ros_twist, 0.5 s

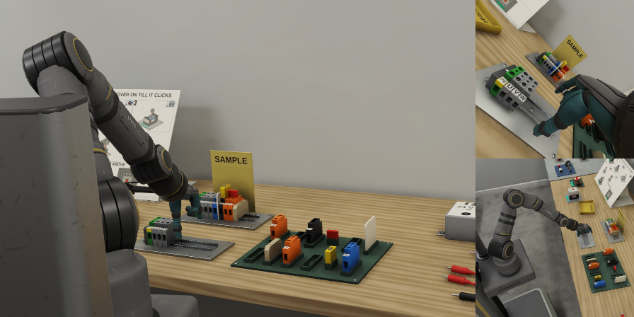R 568 39 55, 18 -2 -98, 95 -25 18, 51, tips 13 -5 104, 12 82 105, 6 36 60. Base. Camera -842 -444 555, 94 25 -24, 24 -97 -7

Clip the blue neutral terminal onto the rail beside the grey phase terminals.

twist: {linear: {x: -0.066, y: -0.227, z: 0.020}, angular: {x: -0.04, y: -0.05, z: -0.02}}
gripper: {position: 0.050}
thumb: {thumb_x: 0.000, thumb_y: 0.003, thumb_z: 0.000}
index: {index_x: 0.000, index_y: 0.000, index_z: 0.000}
middle: {middle_x: 0.000, middle_y: 0.000, middle_z: 0.000}
cmd_vel: {linear: {x: 0.000, y: 0.000}, angular: {z: 0.000}}
